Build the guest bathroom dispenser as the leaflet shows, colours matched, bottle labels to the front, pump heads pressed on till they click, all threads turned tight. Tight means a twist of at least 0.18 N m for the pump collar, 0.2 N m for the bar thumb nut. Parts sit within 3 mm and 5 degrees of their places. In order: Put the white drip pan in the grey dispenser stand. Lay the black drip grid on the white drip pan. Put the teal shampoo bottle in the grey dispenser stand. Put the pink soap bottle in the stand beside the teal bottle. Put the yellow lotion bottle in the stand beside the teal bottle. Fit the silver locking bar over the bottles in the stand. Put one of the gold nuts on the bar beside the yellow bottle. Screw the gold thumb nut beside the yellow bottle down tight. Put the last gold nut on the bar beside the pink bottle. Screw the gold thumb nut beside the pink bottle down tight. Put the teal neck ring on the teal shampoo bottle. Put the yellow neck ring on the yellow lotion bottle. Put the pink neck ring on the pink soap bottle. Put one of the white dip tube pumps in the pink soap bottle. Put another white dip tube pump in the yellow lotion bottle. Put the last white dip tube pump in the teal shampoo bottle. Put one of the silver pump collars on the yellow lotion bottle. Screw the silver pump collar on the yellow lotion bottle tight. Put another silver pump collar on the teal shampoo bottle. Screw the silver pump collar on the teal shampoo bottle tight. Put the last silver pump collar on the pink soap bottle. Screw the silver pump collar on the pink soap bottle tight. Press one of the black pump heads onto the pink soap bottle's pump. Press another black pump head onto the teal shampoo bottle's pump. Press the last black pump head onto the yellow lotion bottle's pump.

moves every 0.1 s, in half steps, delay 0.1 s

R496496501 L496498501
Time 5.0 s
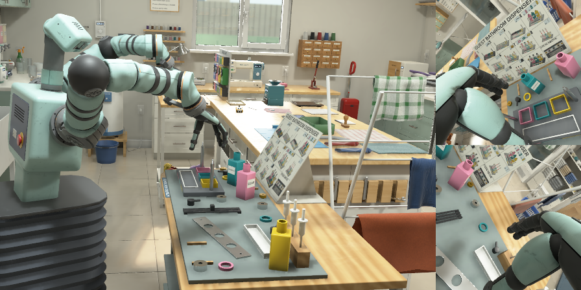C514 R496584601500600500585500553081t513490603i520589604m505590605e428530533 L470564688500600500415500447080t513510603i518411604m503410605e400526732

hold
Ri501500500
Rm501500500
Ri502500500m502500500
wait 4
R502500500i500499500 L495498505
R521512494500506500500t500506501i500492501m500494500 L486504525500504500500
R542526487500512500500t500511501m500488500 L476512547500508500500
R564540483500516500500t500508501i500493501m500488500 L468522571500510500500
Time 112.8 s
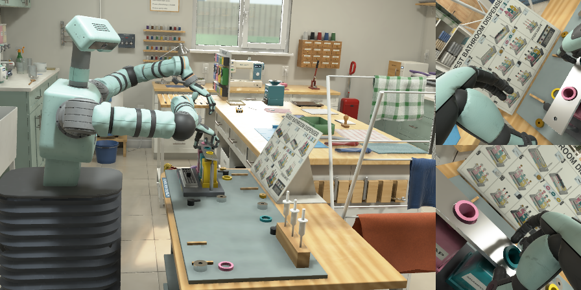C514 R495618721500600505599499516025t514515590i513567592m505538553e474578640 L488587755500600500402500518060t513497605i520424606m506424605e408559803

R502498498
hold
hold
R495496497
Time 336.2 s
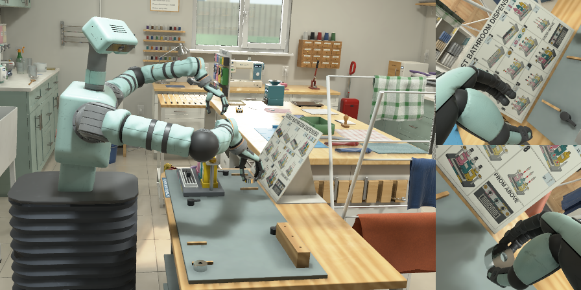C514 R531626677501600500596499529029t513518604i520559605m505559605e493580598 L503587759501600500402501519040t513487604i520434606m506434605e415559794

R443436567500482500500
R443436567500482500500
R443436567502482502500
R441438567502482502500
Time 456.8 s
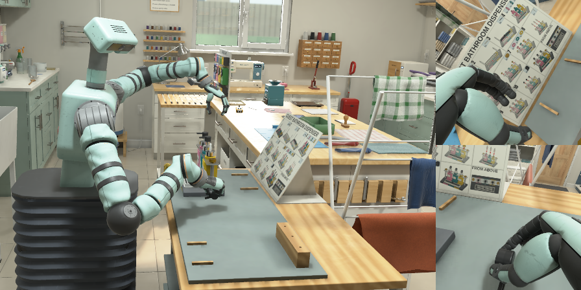C514 R504641658505579561600498496010t513523604i513553605m506538553e442629571 L504587755500600500402500519039t513487604i520435605m505435605e423559803

R496496503468494489500
R496496503466494490500
R496496503464494490500
R496496503464492490500
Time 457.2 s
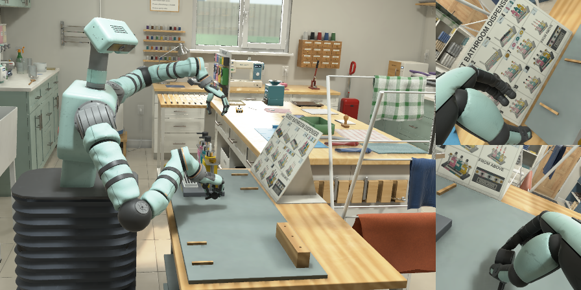C514 R504641658509591541599489502010t513523604i513553605m506538553e449628575 L504587755500600500402500519039t513487604i520435605m505435605e423559803

R498496502464492492500
R499498504464494492500
R497498505464494492500
R496498503464492494500
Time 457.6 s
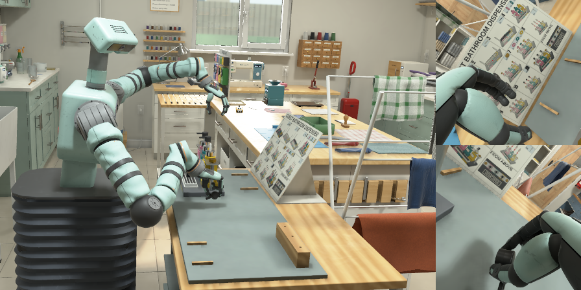C514 R504642658515598515598484511010t513523604i513553605m506538553e456628581 L504587755500600500402500519039t513487604i520435605m505435605e423559803

R496498503464492494500
R496498503464492494500e522498535
R498500502462492494500
R498500502463494496500
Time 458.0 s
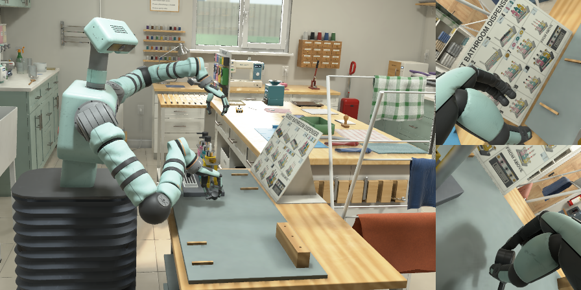C514 R504642658520597489596483521010t513523604i513553605m506538553e461628589 L504587755500600500402500519039t513487604i520435605m505435605e423559803

R496500503465494496500
R497502505465494496500
R499502504463494498500e509504537
R498502502463494498500
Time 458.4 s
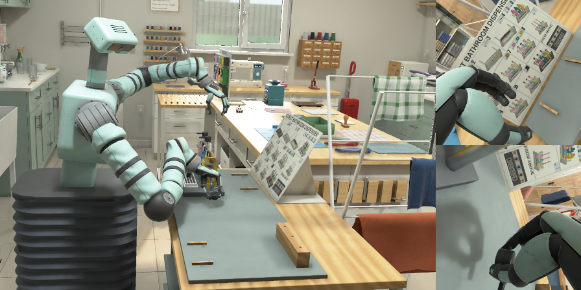C514 R504642658524590463594487530010t513523604i513553605m506538553e463630597 L504587755500600500402500519039t513487604i520435605m505435605e423559803

R496504501467494498500
R496506501469496499500
R498510500478498500500
R498514498488498500500
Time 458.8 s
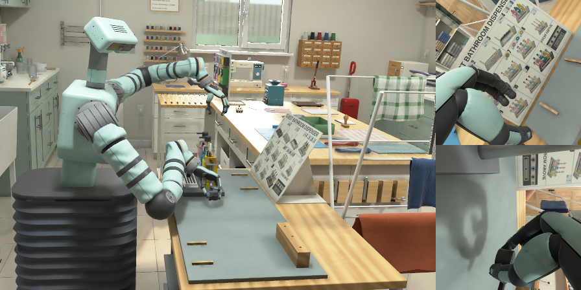C514 R504643658527577442593495537010t513523604i513553605m506538553e462631605 L504587755500600500402500519039t513487604i520435605m505435605e423559803

R497510496
hold
R500498498
hold
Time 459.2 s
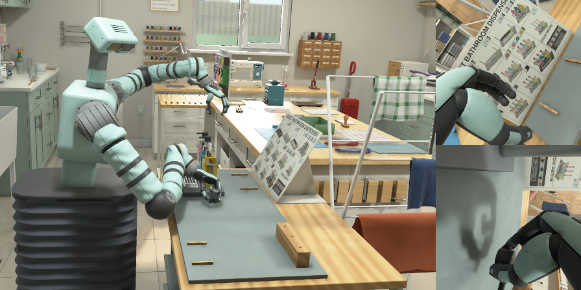C514 R504646658528573438592497538010t513523604i513553605m506538553e462632605 L504587755500600500402500519039t513487604i520435605m505435605e423559803

R498498498
R498508498499498496500
R498518498499498494500e516486487
R498516498
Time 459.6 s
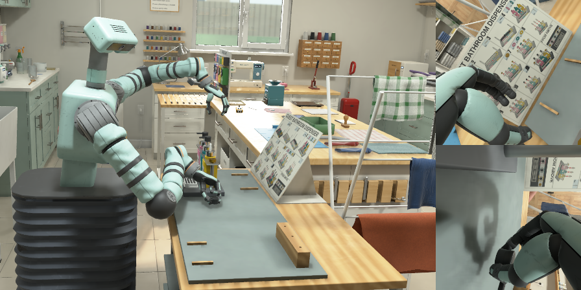C514 R504647658530573438592495539010t513523604i513553605m506538553e463631604 L504587755500600500402500519039t513487604i520435605m505435605e423559803

R499510496
R498504498
R498500498t502508499
hold
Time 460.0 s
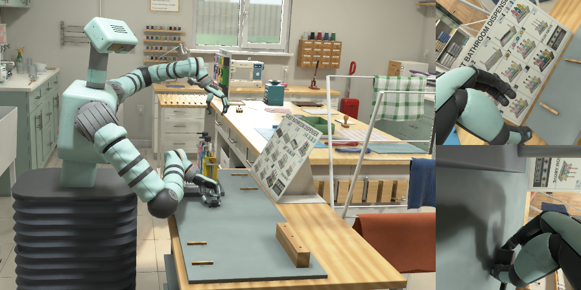C514 R504650658530572438592494539010t511523604i513553605m506538553e464630603 L504587755500600500402500519039t513487604i520435605m505435605e423559803

hold
R498498498t502504499i501495499
Rt500500499i500499500
R498498498t500499500i500501500
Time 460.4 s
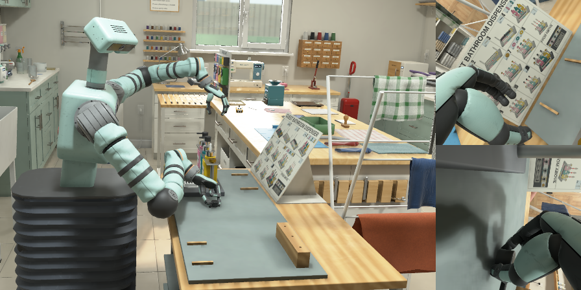C514 R504650658530572438592495539010t511523604i513554606m506538553e464630603 L504587755500600500402500519039t513487604i520435605m505435605e423559803

Rt500498500i500501500
Rt500498500i500502500
R498496500t500497500i500503500
R497492505t501490500i500510499m500499503
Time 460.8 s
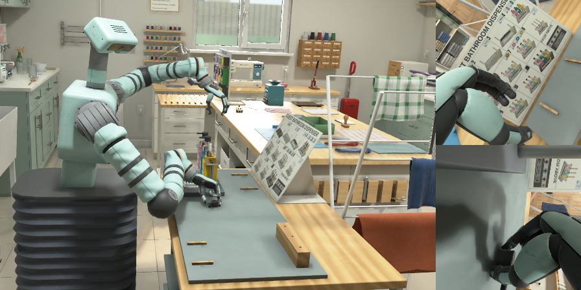C514 R504650659530573438592495539014t511521604i513556606m506538553e464630603 L504587755500600500402500519039t513487604i520435605m505435605e423559803

R494488511m500500505
R491478516t501494500i500507500m500500505
R489464518t501498500m500500505
R492450512m500499504e476524537
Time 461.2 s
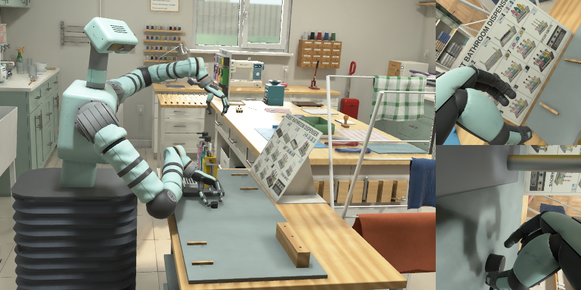C514 R503646662530573438592495539026t512513604i513565605m506537558e463632607 L504587755500600500402500519039t513487604i520435605m505435605e423559803

R496442501504500501500m500499504e475522533
R502442486513500504500
R505444473522500508500
R510452462529502513500
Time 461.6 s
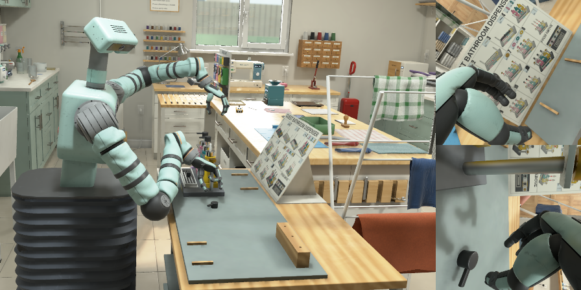C514 R503635661528578444592495539026t512513604i513566606m506536562e458636613 L503587755500600500402500519039t513487604i520435605m505435605e423559803

R511460459533502515500
R509464460533502515500e494502489
R510464462533502515500e496502499
R510464462533500515500e497504507
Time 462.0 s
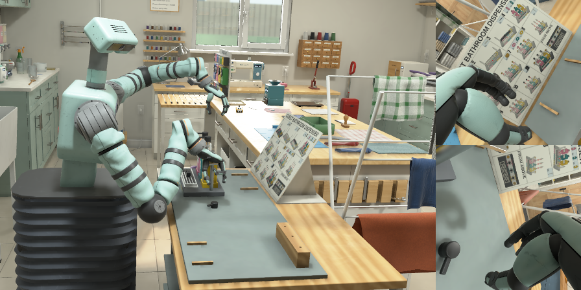C514 R505627653517592465593497536026t512513604i513566606m506536562e456638612 L504587755500600500402500519039t513487604i520435605m505435605e423559803

R511466459533500515500e507496495
R512466461531502513500e526478453
R510466464529502513500e532466429
R507474468524502512500e523472443
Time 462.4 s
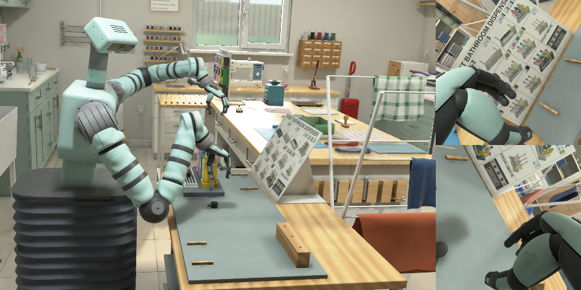C514 R508619645504600492594499535026t512513604i513566606m506536562e459634604 L504587755500600500402500519039t513487604i520435605m505435605e423559803

R502480477518502509500e512484463
R500488488509500505500e505492483
Re500498498
hold
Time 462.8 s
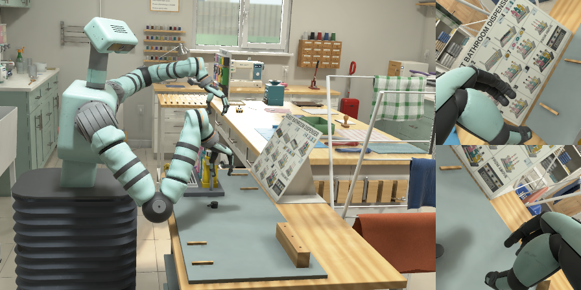C514 R509617643500600500594500535026t512513604i513566606m506536562e461631599 L504587755500600500402500519039t513487604i520435605m505435605e423559803

hold
R499478496e520474472 L497502474t500501500i500499500m500499500
R505458491500498500500e539446444 L497508446
R516446475502494500500e540434438 L496514421
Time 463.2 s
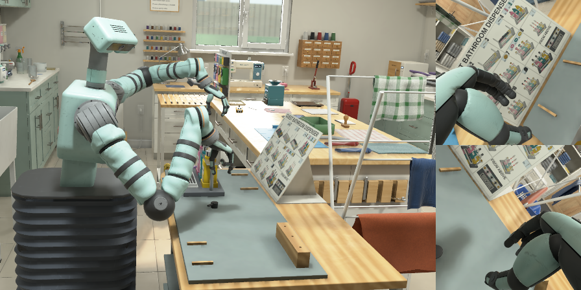C514 R509614643500600500594500535026t512513604i513566606m506536562e463629596 L503588752500600500402500519040t512487604i520435605m505434605e424559803

R528438463502492500500e532428438 L498516407m500499500
R535430455500490500500e526420439 L497518399500502500500
R534428451500488500500e520418442 L495520399
R533430454502488500500e514430455 L495520401
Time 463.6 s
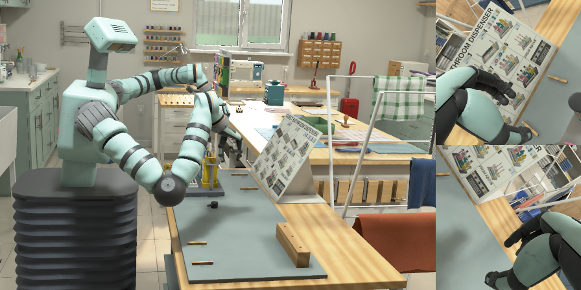C514 R516601635500600500591500541026t512513604i513566606m506536562e471612582 L504593731500600500402500519041t512488604i520434605m505433605e437561797

R531434458502490500500e514446477 L495518401
R525446467500494498500e513466494 L497518401
R516464477500496498500 L497522403
R506480489 L495526403500502500500
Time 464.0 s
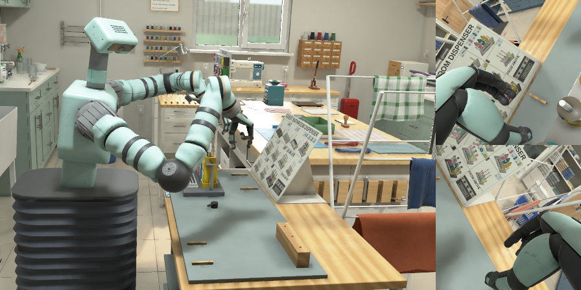C514 R523588626500600500588500548026t512513604i513566606m506536562e474598575 L504598707500600500402500519041t512488604i520434605m505433605e456563781

L496530405
L495540412498502498500
L495548416
L496556421
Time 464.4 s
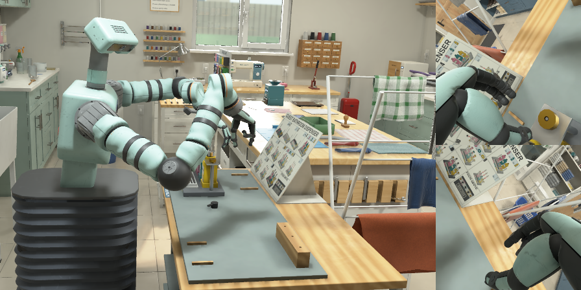C514 R523587625500600500588500548026t512513604i513566606m506536562e474598575 L504606688500600501402500521041t512488604i520434605m505433605e465565769

L497564427
L496570432
L495572434
L497574438
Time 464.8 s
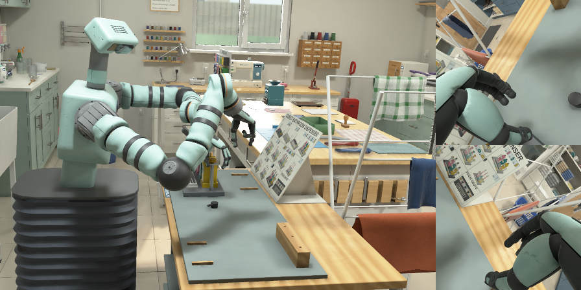C514 R523587625500600500588500548026t512513604i513566606m506536562e474598575 L504621672500600500402500521041t512488604i520434605m505433605e471574753

L498574441500502500500
L498564452
L498554464
L497542480
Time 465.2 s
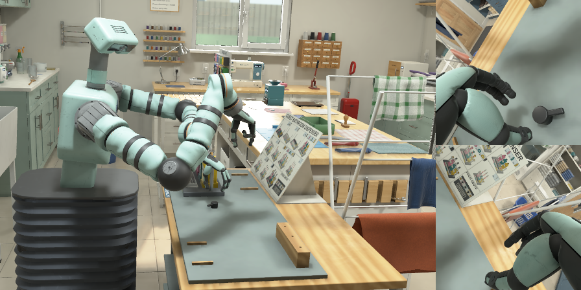C514 R523587625500600500588500548026t512513604i513566606m506536562e474598575 L504637659499600501402499521041t512488604i520434605m505433605e473584739

L497532494498500498500
L498516502
hold
L498498502
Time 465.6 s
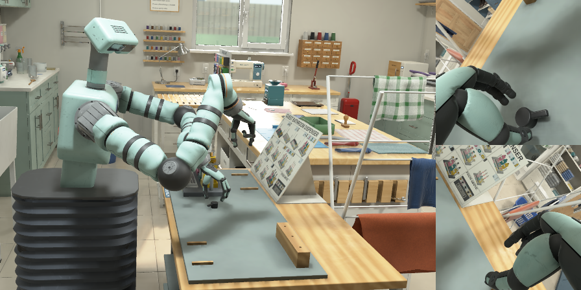C514 R523587625500600500588500548026t512513604i513566606m506536562e474598575 L504643657500600500402500521041t512488604i520434605m505433605e472589736

hold
hold
hold
R497496505 L499496504
hold
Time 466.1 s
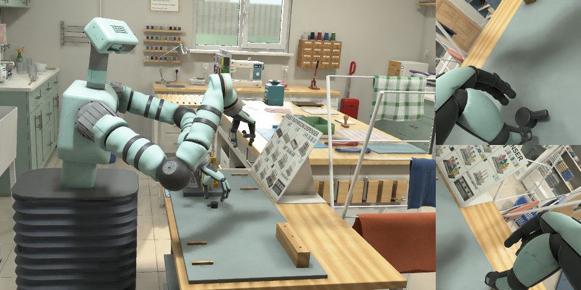C514 R523587625500600500588500548026t512513604i513566606m506536562e474598575 L504643657500600500402500521041t512488604i520434605m505433605e472590737

hold
hold
L496508503t500497500i500502500m500502500
L496522503t500495500i500505500m500505500
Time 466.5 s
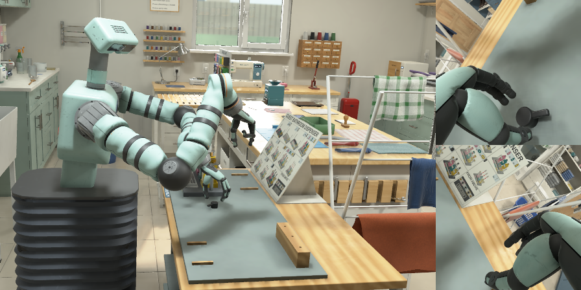C514 R523587626500600500588500548026t512513604i513566606m506536562e474598575 L504643657500600500402500521041t512488604i520434605m505433605e472590737

L496524501
L496520501t500495500i500504500m500505500
L498510502t500496500i500504500m500504500
Lt500496500i500504500m500504500
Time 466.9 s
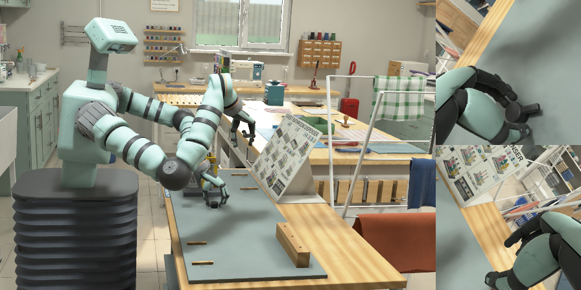C514 R523587626500600500588500548026t512513604i513566606m506536562e474598575 L504649658500600500402500521030t513482604i520440605m505439605e471593736

Lt500496500i500504500m500504500
Lt500496500i500504500m500504500
Lt500496500i500504500m500504500
Lt500496500i500504500m500504500
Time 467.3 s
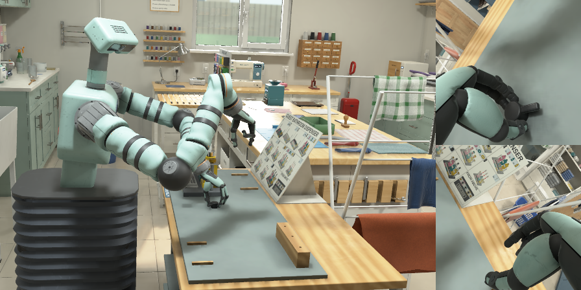C514 R523587626500600500588500548026t512513604i513566606m506536562e474598575 L504649658500600500402500521022t513478605i520444605m505444605e471593736

Lt500501500i499500500m500505500
Lt500497499i499501500m500501500
Lt501489497i499504499m500504498
L496494501t502483495i499507498m500505497
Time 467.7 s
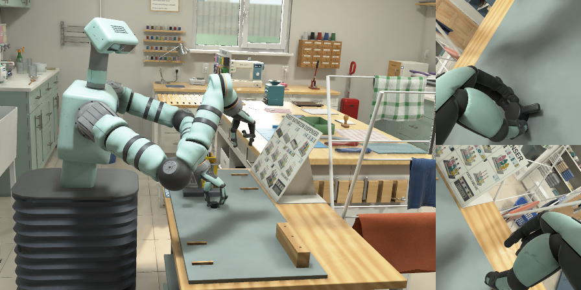C514 R523587626500600500588500548026t512513604i513566606m506536562e474598575 L504649658500600500402500521020t513478605i520445605m505446605e471593736

L496482501t501485496
L498468502i499507498m500506498
L498464502
L498466500
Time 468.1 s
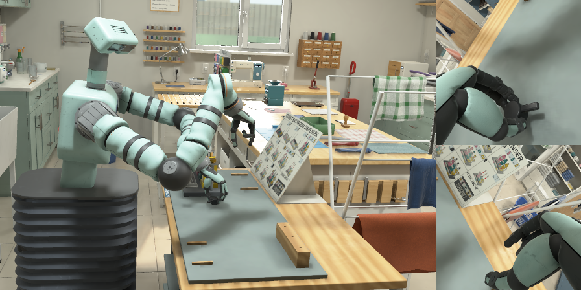C514 R523587626500600500588500548026t512513604i513566606m506536562e474598575 L504643657500600500402500521017t513476604i520445605m505446605e472590737

L498478502
hold
hold
L497474517500508500500
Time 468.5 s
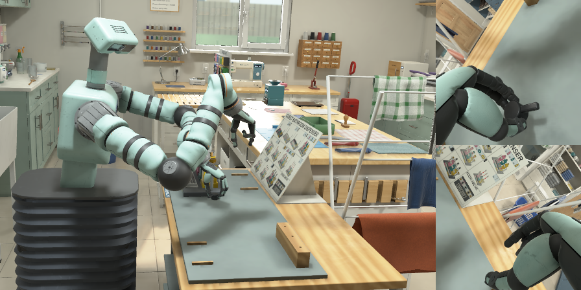C514 R523587626500600500588500548026t512513604i513566606m506536562e474598575 L504641658500600500402500521017t513476604i520445605m505446605e472589737

L494448536500516500500
L492426550498522500500t502486496i499508498m499507497
L492414560500524500500t502484495i499509498m499508497
L493410564500528500500t502482494i499510497m500509496
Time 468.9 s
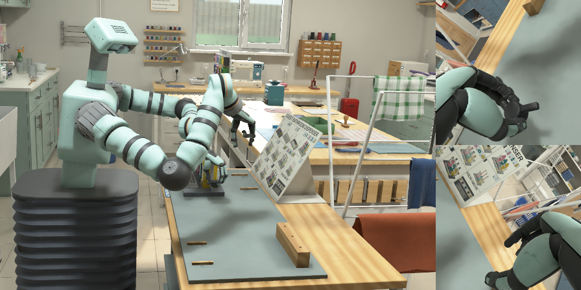C514 R523587626500600501588500548026t512513604i513566606m506536562e474598575 L503629666500600499406500534017t513476604i520445605m505446605e472584746

L493410566500530500500t502481494
L492414570498532500500
L489420577498534500500
L490428583500536500500
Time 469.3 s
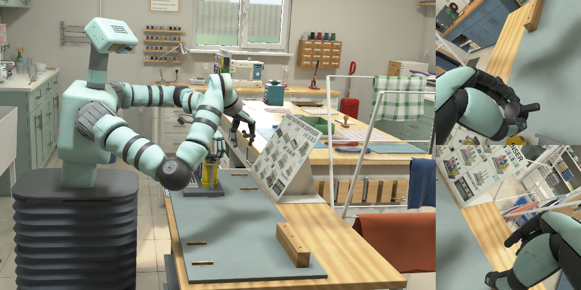C514 R523587625500600501588500548026t512513604i513566606m506536562e474598575 L502611680501600498416502555017t513476604i521446605m506447605e467573765

L490438583500536502500
L491452577498534502500
L493468564498530500500
R498496500 L495496541500518500500
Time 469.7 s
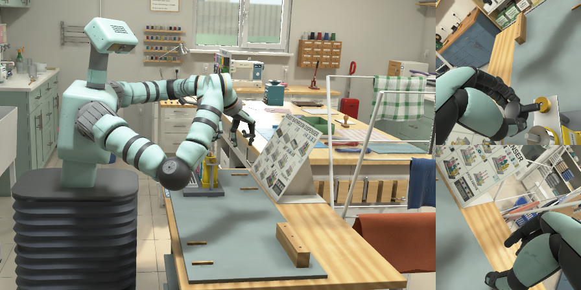C514 R523587626500600500588500548026t512513604i513566606m506536562e474598575 L500599698501600497433502574017t513476604i521446605m506447605e456569781

R498496500 L497516519500508500500
L499514506
hold
L496498501502500502500
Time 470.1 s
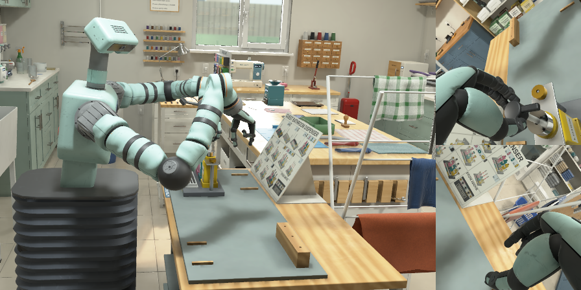C514 R523587626500600500588500548026t512513604i513566606m506536562e474598575 L499601702501600497438503578017t513476604i521446605m506447605e452571786

L496496501
L498496500500500500500
L498498500
L498504498498496502500
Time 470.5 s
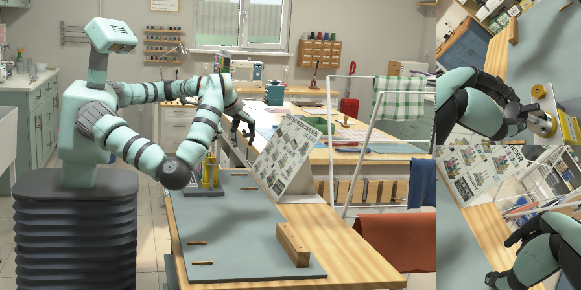C514 R523587626500600500588500548026t512513604i513566606m506536562e474597575 L499601702500600498438502579017t513476604i521446605m506447605e453571786

L498508498499492504500
L498508500
L496506501
L496506501t503481493i498510497m499508497
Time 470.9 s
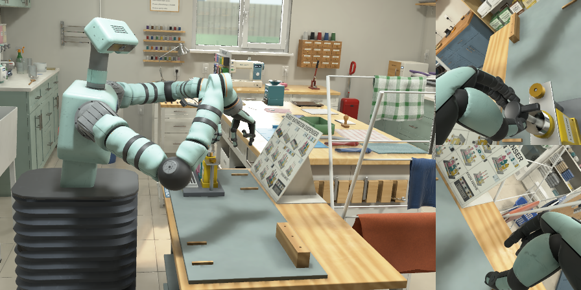C514 R523587626500600500588500548026t512513604i513566606m506536562e474598575 L499603701498600497435501576017t513476604i521446605m506447605e453572786

L498504500
L498502500
hold
hold
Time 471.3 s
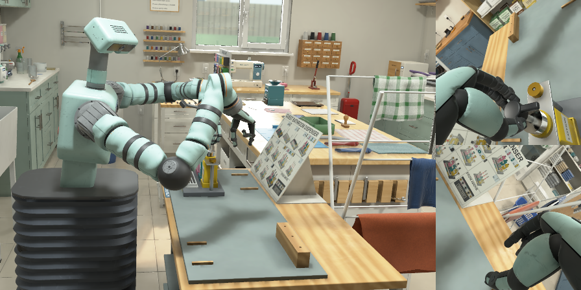C514 R523587626500600500588500548026t512513604i513566606m506536562e474598575 L499604701498600497435501576016t513475604i521446605m505447605e453572786

L498504500
L498508500t503480493i498511496
L498512500
L498514500
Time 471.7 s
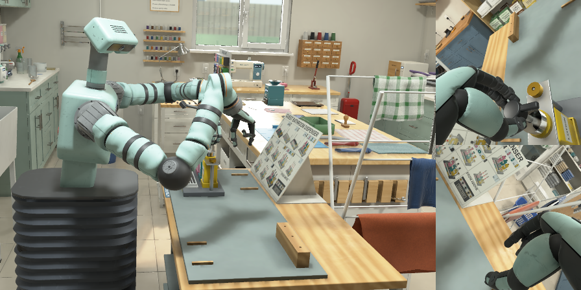C514 R523587626500600500588500548026t512513604i513566606m506536562e474598575 L499605701499600497435501576016t513475604i521446605m505447604e453573786

L498512500
hold
hold
L498508502496500503500t503477492i497513496m500509497
